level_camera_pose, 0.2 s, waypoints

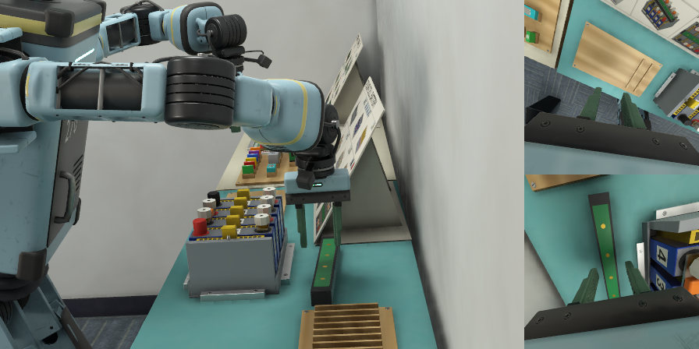R 60 497 1374, -1 100 -1, -100 -1 4, 48. L -94 367 1807, 0 100 0, 14 0 -99, 36. Base. Camera 572, -2 26 97, 100 9 0
R515624593499600499400499504048 L477592702500600500514500401036 B500500500

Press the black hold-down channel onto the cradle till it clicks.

R517628596500600500401500512048 L476592702499600500514500401036
